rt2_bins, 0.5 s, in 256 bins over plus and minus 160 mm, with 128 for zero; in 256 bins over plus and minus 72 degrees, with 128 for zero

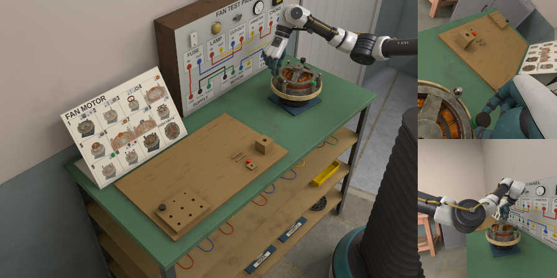R 511 -482 159, 1 0 -100, 65 76 1, 9, tips 14 29 124, 15 62 125, 7 45 62, -11 43 56, -22 42 51. Base. Camera 834 935 1098, -2 -74 -67, -100 6 -4

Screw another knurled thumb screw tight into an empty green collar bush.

0 129 128 130 128 128 128 215 128 114 131 126 142 132 128 128 128 128 128 128 128 128 128 128 128 128
